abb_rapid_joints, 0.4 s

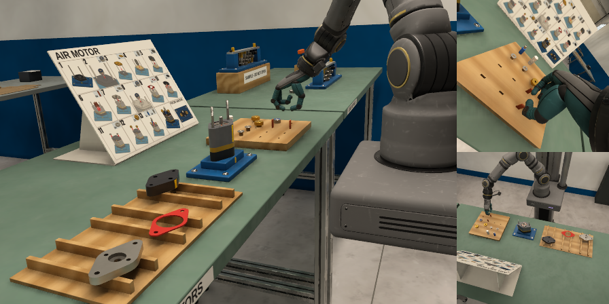R joints 54 28 -2 104 54 40 -98, 395 -318 62, 0 1 -100, 100 3 0, 5, tips 14 27 91, 15 52 92, 5 36 62. Torso joints 562. Base. Camera 50 783 306, 41 -86 -29, -91 -42 -5
MoveAbsJ [54.2,27.9,-1.7,104.1,54.4,39.8,-97.5], vmax, fine, tool0;
g_MoveTo 5.0;
Set_thumb [14.5,26.7,90.8];
Set_index [14.8,52.5,92.0];
Set_middle [5.1,36.2,62.4];
Set_torso [562.2];
Set_base [0.0,0.0,0.0];

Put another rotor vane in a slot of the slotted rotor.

MoveAbsJ [56.7,30.0,0.5,103.4,54.6,37.8,-98.9], vmax, fine, tool0;
g_MoveTo 4.9;
Set_thumb [14.5,26.8,90.8];
Set_index [14.8,52.3,91.9];
Set_middle [4.7,36.4,62.1];
